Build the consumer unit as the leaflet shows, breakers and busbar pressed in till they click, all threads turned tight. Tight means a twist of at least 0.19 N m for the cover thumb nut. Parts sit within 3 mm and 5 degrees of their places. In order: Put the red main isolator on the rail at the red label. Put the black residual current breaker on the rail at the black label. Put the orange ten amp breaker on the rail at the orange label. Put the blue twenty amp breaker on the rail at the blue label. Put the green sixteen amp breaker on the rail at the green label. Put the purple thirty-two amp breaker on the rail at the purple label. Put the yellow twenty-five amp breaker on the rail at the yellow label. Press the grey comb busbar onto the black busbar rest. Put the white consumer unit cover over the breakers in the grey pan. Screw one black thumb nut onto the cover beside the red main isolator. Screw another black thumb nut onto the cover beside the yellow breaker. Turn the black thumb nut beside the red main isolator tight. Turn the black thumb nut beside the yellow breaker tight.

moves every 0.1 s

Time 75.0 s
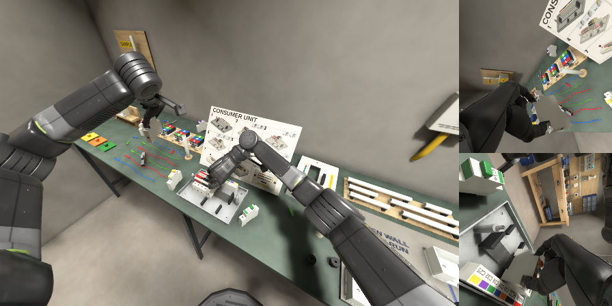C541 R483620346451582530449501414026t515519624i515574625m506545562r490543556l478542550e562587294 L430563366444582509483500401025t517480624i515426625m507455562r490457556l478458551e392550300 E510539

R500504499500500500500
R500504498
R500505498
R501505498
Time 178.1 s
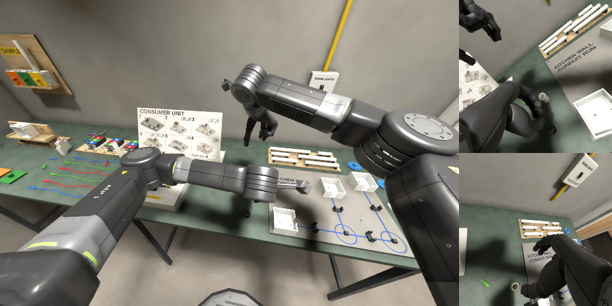C540 R521578360487599495575513565072t515504625i524590625m506590625r490540567l479539560e571538298 L521612324500600500491500400019t515470624i523436625m506436625r491459557l479459552e440568319 E510539

L443457514499488501500e451434499
R500498499 L443467525499487500500e448455491
L444478536499487500500r500498499
L451491545500489500500
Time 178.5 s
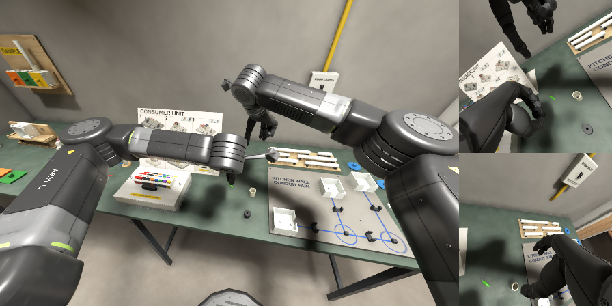C540 R521578360487599495575513565072t515503625i524591625m506590625r490540567l479539560e571538298 L500597332500600500507500400019t515470624i523436625m506436625r490459557l478458552e421550317 E510539

L459504552500490501500
L471511550500492501500
L482513541500494501500
R495495502502498500500 L492510525
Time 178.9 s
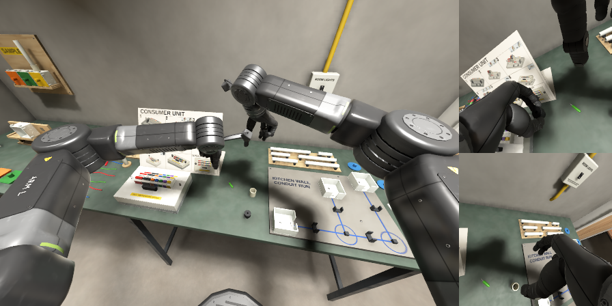C540 R522578360488599495575513565072t515503625i524591625m506590625r490540567l479539560e572538298 L484600353500600499521499402019t515470624i523436625m506436625r490457556l478458551e412553313 E510539

R485489510506494500500 L498505510501499500500
R475480520511490500500
R472472530514487499500 L500499499
R483467534517485498500
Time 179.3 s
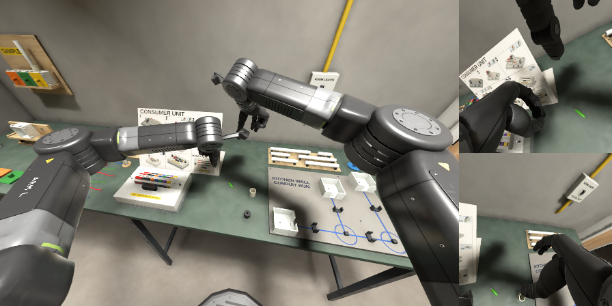C540 R513572368488599505567504575072t515503625i524591625m506590625r490540567l479539560e565536299 L483601356500600499522500402019t515470624i523436625m506436625r490457556l478458551e412554313 E510539

R505467532518484497500
R529475522518483496500
R544487507517483495500e558501487
R547501491516483494500e568506481 Le499497500
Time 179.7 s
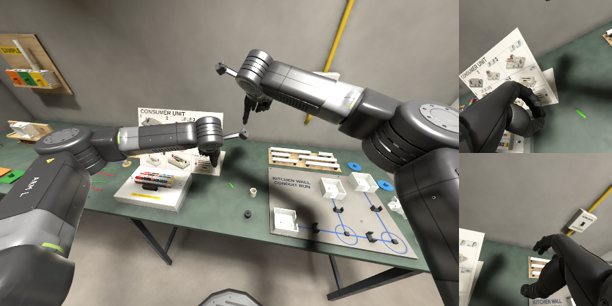C540 R518563378490597523550485585072t515503625i524591625m506590625r490540567l479539560e576534296 L484601356500600500522500402019t515470624i523436625m506436625r490457556l478458551e413554313 E510539

R542511479514483493500
R533518471512482491500
R524527465510481490500 Lt500488496l500500499
R515530462508479490500
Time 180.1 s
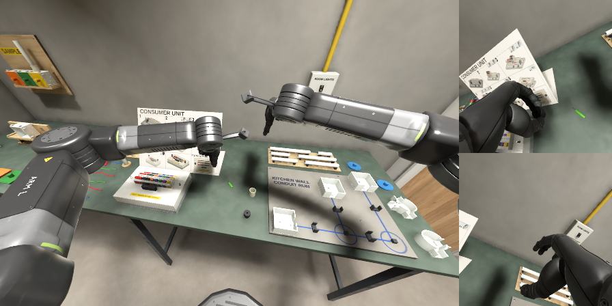C540 R534569369493591540523462590072t515503625i524591625m506590625r490540567l479539560e600539286 L483601356500600500521500402019t515469624i524436625m506436625r490457556l478458551e411553313 E510539

R508533460505479490500e538517474
R501534460502478490500e530513476
R495535462498478491500e520510482
R490535463495479491500e515507486
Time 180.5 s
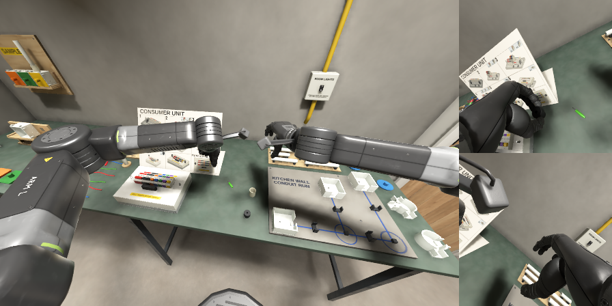C540 R535582354493591542491458590072t515503625i524591625m506590625r490540567l479539560e612545277 L483601356500600500522500402019t515469624i524436625m506436625r490457556l478458551e411553313 E510539

R486535465492479491500
R483534465490479492500
R481536467488480493500
R478536466487481494500 L500499499
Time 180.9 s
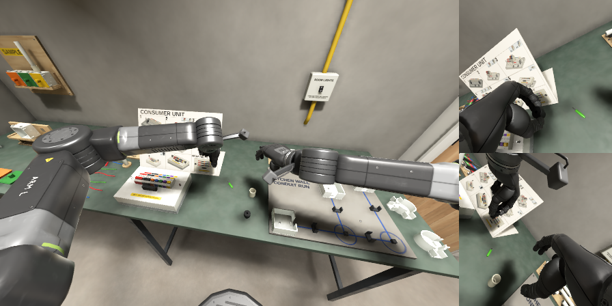C540 R530595343494595531465469588072t515503625i524591625m506590625r490540567l479539560e615547275 L483602356500600500522500402019t515469624i524436625m506436625r490457556l478458551e411553313 E510539

R475538467487481494500e490501511
R474541467486481494500e485502515
R472543468486482494500e481504519
R476540472488485495500e481507518
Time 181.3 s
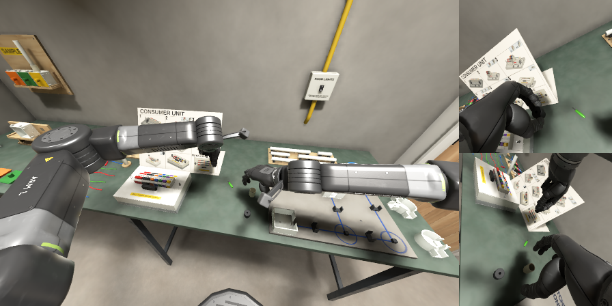C540 R519613327497600509439491578072t515503625i524591625m506590625r490540567l479539560e609548280 L483601356500600500522500402019t515469624i524436625m506436625r490457556l478458551e412553313 E510539

R484535479491488497500
R493522488494492498500
R498510494
hold
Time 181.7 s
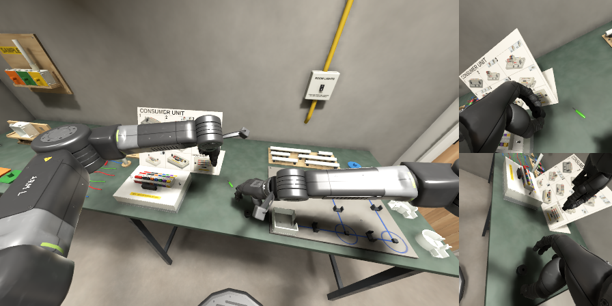C540 R515623321500600500429501571072t515503625i524591625m506590625r490540567l479539560e605550284 L484600356500600500522500402019t515469624i524436625m506436625r490457556l478458551e412552313 E510539

R500499499
hold
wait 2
R500510499t500505500i500494500m500495500 L510508501
R500522499t500511500i500488500m500489500 L519516502501499500500
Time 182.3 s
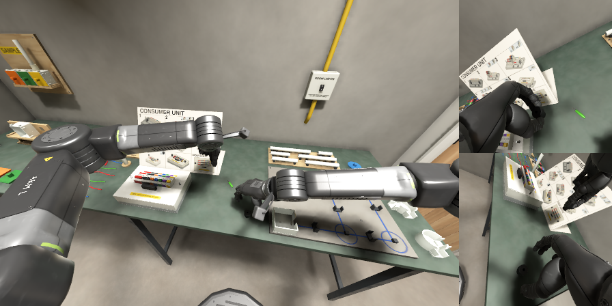C540 R515624321500600500430500571070t515504625i524589625m506589625r490540567l479539560e605551284 L484601356500600500522500402019t515469624i524436625m506436625r490457556l478458551e413553314 E510539

R500528499t500511500i500488500m500488500 L523520503
R501524500t500511500i500488500m500488500 L520516503
R500518499501501501500t500510500i500488500m500488500 L512509502
R500511499t500509500i500488500m500488500
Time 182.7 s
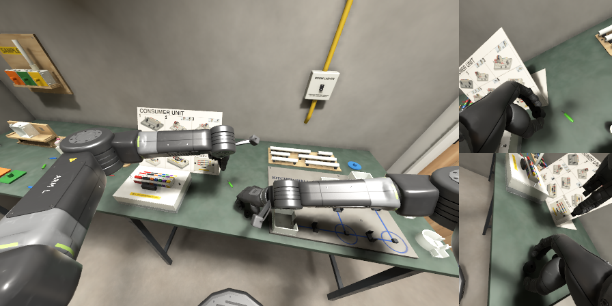C540 R515633321500600500430500571043t515517625i524575625m506575626r490540567l479539560e604559284 L491608357499600500522500403019t515469624i524436625m506436625r490457556l478458551e420557316 E510539

R499504499t500510500i500488500m500487500
Rt500511500i500495500m500494500
Rt500510500i500495500m500494500 L500499499
Rt500502499i500498499m500498499r500500499l500500499
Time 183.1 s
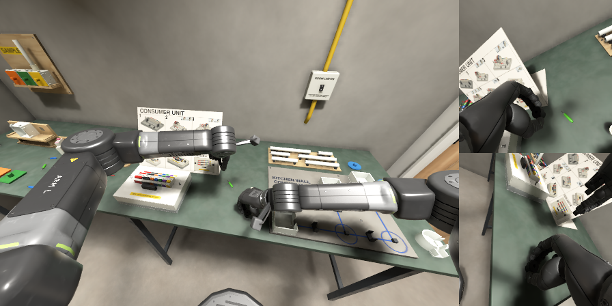C540 R515635321499600500430499572020t515528625i524564626m506563626r490540567l479539560e605560284 L492608358500600500522501403019t515469624i524436625m506436625r490457556l478458551e420557316 E510539

Rt500505497i499494498m500495497r500500497l500500497
Rt501510496i499493497m500493496l501500497
R500496499t501512497m500495498r500500497
R500490498t501513497i499494499m500495499r500500497l501501497
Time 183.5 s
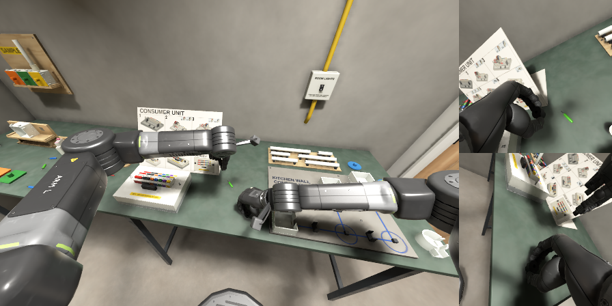C540 R515635321499600500430499572019t515527624i524561625m506561624r490540563l479539557e604560284 L492608357500600500522500403019t515469624i524436625m506436625r490457556l478458551e420557316 E510539

R501478498r500500497e500482500
R503467496t501512497r500500497l500500498
R511455488500499500500i499493498m499494497r500500497l500500498
R520449480499498500500
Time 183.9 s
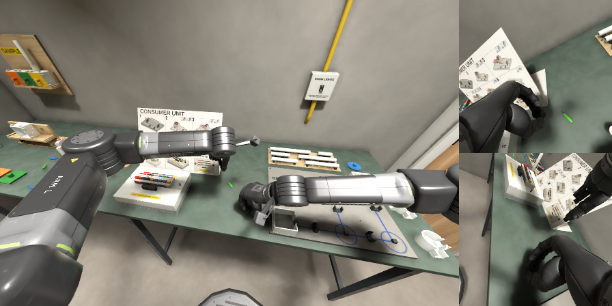C540 R516626321499600501430499572018t515528624i524562626m506561625r490540560l479540554e607552282 L492609358500600500522500403019t515469624i524436625m506436625r490457556l478458551e420557316 E510539

R532447478500497500500r500501497l500501498
R540452483500496500500
R545462501500496500500
R547473521499496500500m500495498r499501499l500501499
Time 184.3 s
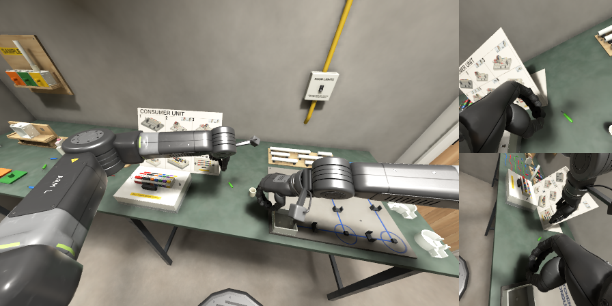C540 R529607314499600501427499569018t515528624i524561625m506561625r490541557l479541552e620540267 L492609358500600500522500403019t515469624i524436625m506436625r490457556l478458551e420557317 E510539

R541488542e507495488 Lt500489497
R532500554
R521509560500499499500r500502499
R515513557
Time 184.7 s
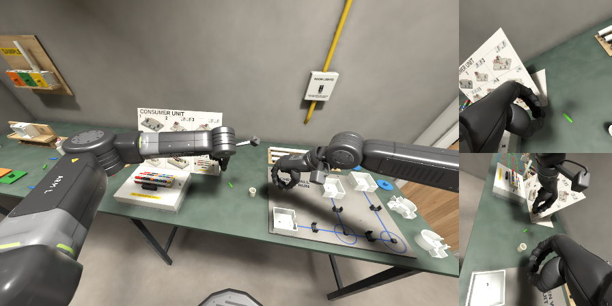C540 R543604331499600500425499567018t515528624i524561625m506561625r490542556l478542551e620541267 L492609358499600500522501403019t515469624i523436625m506436625r490457556l478458551e420557317 E510539

R509512546
R505509532e488509516
R501505516e491503511
hold
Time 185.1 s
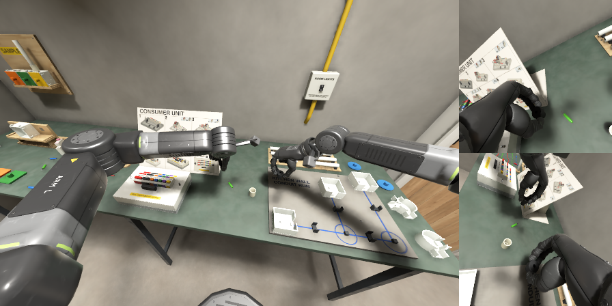C540 R547608348500600499425500566018t515528624i524561625m506561625r490543556l478542551e615545274 L492608357500600500522500403019t515469624i523436625m506436625r490457556l478458551e420557316 E510539

R499499500501500500500
R500498499
R500499499
B500502500
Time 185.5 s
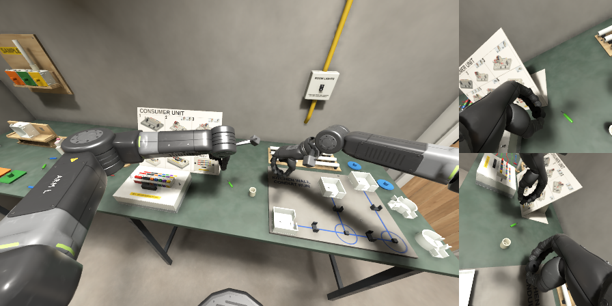C540 R547608348500600500425500566018t515528624i524561625m506561625r490543556l478542551e615545274 L492608357500600500522501403019t515469624i523436625m506436625r490457556l478458551e420557316 E510539

B499508500
B497518500
B495528500
L494499499500500499500 B494537500
